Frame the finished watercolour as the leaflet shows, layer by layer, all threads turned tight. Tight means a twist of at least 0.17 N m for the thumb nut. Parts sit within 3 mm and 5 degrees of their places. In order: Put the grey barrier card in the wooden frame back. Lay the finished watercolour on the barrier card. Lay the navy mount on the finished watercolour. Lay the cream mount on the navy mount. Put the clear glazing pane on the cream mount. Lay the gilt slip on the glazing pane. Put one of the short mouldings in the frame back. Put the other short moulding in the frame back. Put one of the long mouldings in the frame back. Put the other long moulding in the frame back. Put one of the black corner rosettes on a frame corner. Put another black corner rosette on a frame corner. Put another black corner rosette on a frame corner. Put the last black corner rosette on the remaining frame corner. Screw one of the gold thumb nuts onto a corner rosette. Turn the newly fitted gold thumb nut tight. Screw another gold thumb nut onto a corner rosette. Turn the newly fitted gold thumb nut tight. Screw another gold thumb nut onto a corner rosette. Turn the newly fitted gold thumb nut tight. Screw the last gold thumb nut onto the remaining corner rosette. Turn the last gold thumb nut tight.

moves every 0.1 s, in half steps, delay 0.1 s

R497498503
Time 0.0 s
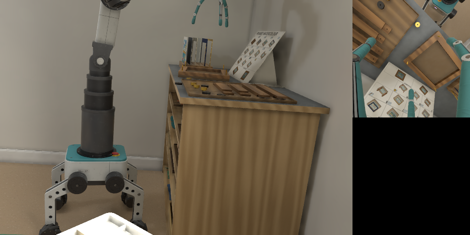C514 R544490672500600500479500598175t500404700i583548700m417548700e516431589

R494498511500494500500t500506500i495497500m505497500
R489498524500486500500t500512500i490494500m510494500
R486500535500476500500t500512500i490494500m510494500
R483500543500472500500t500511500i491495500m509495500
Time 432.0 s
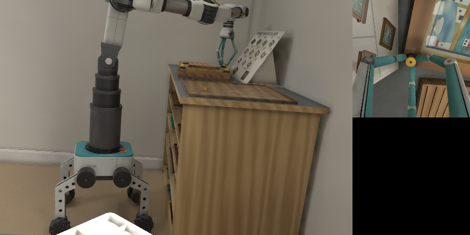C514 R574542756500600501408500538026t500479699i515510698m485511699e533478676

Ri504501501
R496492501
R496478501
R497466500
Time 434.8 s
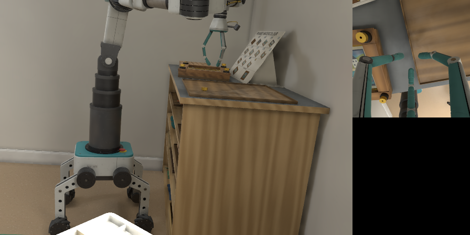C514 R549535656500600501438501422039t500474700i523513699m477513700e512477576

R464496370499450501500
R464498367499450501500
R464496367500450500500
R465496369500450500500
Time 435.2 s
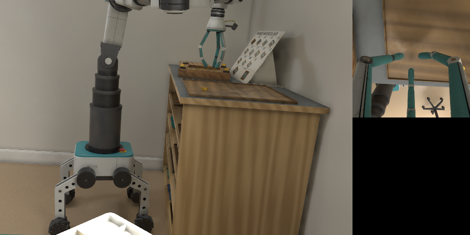C514 R543535633500600500463500407039t500474700i523513699m477513700e493474560

R465496369500450500500
R465498369497450500500
R466500370497452500500
R467504380497454500500
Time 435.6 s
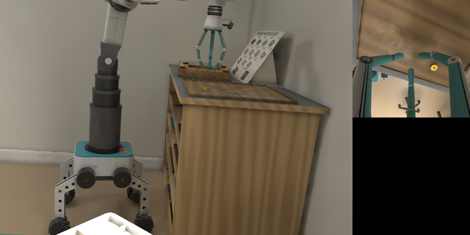C514 R537535611500600501491501400039t500474700i523513699m477513700e471469550

R472516403499462501500
R480530429500472500500
R486544456500482500500e463494496
R492550474e477504496
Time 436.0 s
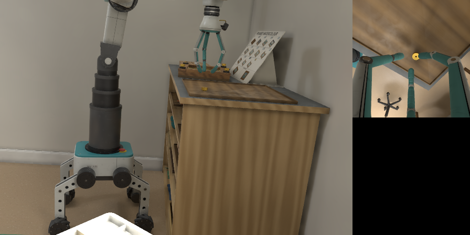C514 R533538593500600500514500401039t500474700i523513699m477513700e456464547

R495540488e490506498
R499528496499498499500
hold
hold
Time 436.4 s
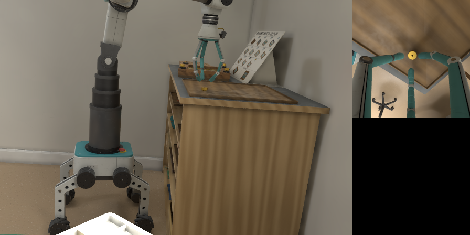C514 R532545589500600500519500402039t500474700i523513699m477513700e453465547

R497498503500500500500
R497498503
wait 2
R501504501
R504512502500498500500
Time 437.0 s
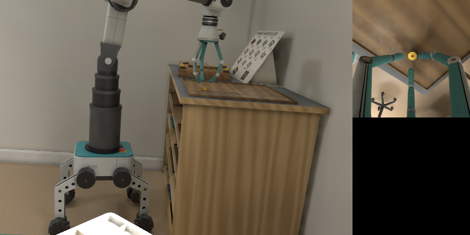C514 R532546589500600500519500402039t500474700i523513699m477513700e453465547

R506526503
R503534503
R500534503
R497524503
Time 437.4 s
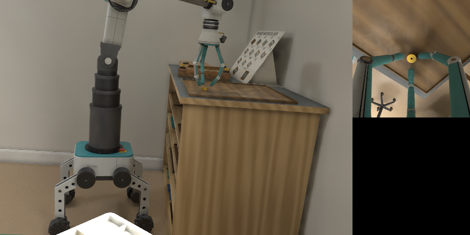C514 R533550589500600500520500402039t500474700i523513699m477513700e455465547

R499514501500500500500
hold
R499500501
hold
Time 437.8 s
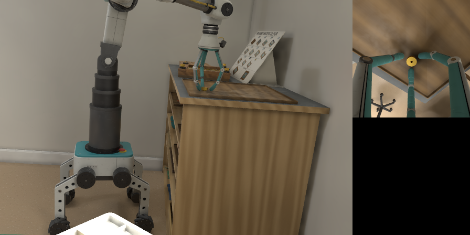C514 R533554589500600500520500402039t500474700i523513699m477513700e456465547

hold
Rt500504500i497499501m504498500
Rt500505500i496498501m505497500
Rt500506500i496498500m505497500
Rt500505500i495497500m505497500
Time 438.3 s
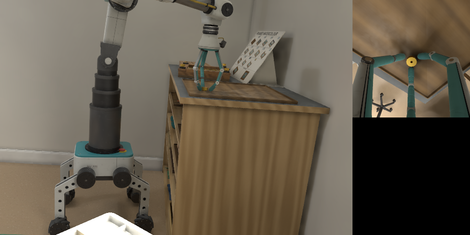C514 R533554589500600500520500402032t500478700i520512700m481511700e456465547

Rt500505500i495497500m505497500
Rt500505500i495497500m505497500
Rt500505500i495497500m505497500
Rt500502499i496498498m504498498
Rt500507497i490494496m510494496
